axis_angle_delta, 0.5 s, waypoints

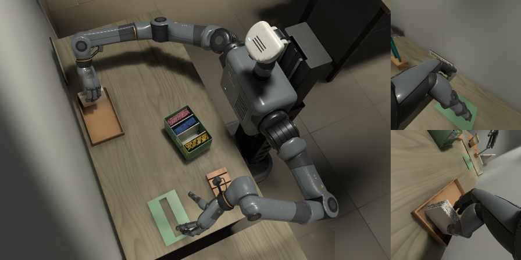R 650 -318 905, 33 1 -94, -15 99 -4, 38, tips 17 20 124, 26 74 125, 6 74 125, -15 74 121. L 477 332 1041, 54 -51 -67, -62 -78 9, 96, tips 17 13 122, 29 -106 123, 6 -107 125, -18 -107 121. Base. Camera 584 491 2158, -21 -35 -91, -92 39 6

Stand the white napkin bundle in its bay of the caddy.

right position: 0.0 0.0 -0.2; rotation: -0.11 0.84 0.53 0.1; gripper: 2.2; thumb: 0.0 1.0 0.0; index: -0.1 -0.6 0.0; middle: 0.0 -0.5 0.0; ring: 0.1 -0.7 0.0
left position: 0.0 -0.1 -0.1
base: 0.0 0.0 0.0
